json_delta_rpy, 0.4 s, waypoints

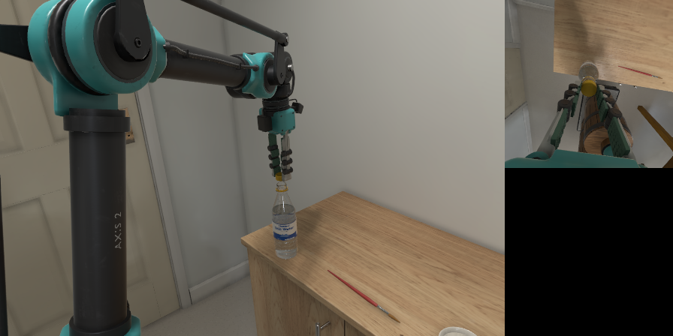R 750 241 250, 1 0 -100, -4 -100 0, 30. Camera 204 -465 623, 51 78 -37, 81 -58 -9

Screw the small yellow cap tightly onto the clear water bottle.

{"arm": {"position": {"x": -1.9, "y": -1.3, "z": -21.5}, "grip": 0.01}}
